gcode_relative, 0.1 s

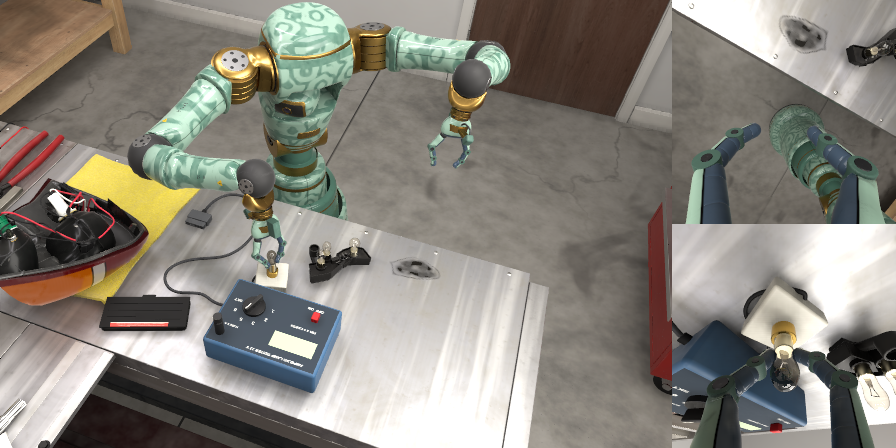R 470 -245 57, 31 2 -95, -25 97 -6, 10, tips 0 -11 96, 0 11 97. L 461 119 172, 12 -19 -97, -35 -93 14, 33, tips 0 22 97, 0 -22 96. Camera 1151 -484 919, -61 33 -72, 43 90 5

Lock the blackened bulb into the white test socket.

T1 G91 G1 X1.0 Y0.3 Z-0.4 A-0.6 B2.0 C0.0 S0.0
T2 G91 G1 X0.3 Y0.2 Z-0.1 A0.0 B0.0 C0.0 S33.6
